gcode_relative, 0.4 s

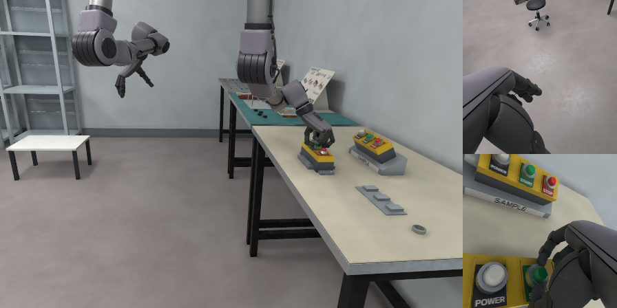R 344 -380 861, 0 0 -100, -6 -100 0, 12, tips 14 27 108, 22 65 109, 5 44 64, -12 41 56, -27 39 52. L 251 345 1023, 40 -8 -92, 49 -82 28, 96, tips 15 12 123, 26 -105 124, 5 -106 125, -16 -106 122, -40 -102 103. Base. Camera -776 -497 1211, 87 36 -34, 39 -92 4

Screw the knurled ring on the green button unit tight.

T1 G91 G1 X0.4 Y0.6 Z0.5 A-0.1 B-0.2 C-14.7 S0.0
T1 M100 (thumb) -0.5 3.0 -1.4
T1 M100 (index) -1.0 -3.0 -2.0
T1 M100 (middle) 0.0 1.0 -0.4
T1 M100 (ring) -0.1 1.4 -0.7
